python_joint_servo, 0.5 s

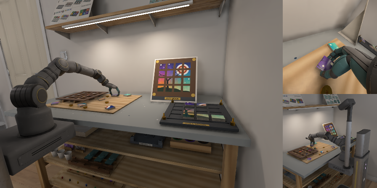R joints -22 57 -32 59 -13 52 99, 668 -41 25, 27 5 -96, 17 -99 0, 44, tips 13 11 104, 18 67 105, 3 67 105. Torso joints 436. Base. Camera -320 -669 273, 91 36 -22, 35 -93 -6
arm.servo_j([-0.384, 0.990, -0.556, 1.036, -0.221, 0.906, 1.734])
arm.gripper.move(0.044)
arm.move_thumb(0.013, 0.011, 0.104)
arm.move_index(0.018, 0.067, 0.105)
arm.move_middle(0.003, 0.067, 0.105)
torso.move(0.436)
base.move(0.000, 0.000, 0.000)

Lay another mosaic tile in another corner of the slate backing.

arm.servo_j([-0.108, 1.006, -0.345, 0.756, -0.142, 0.836, 1.157])
arm.gripper.move(0.028)
arm.move_thumb(0.014, 0.024, 0.103)
arm.move_index(0.017, 0.058, 0.104)
arm.move_middle(0.003, 0.061, 0.104)
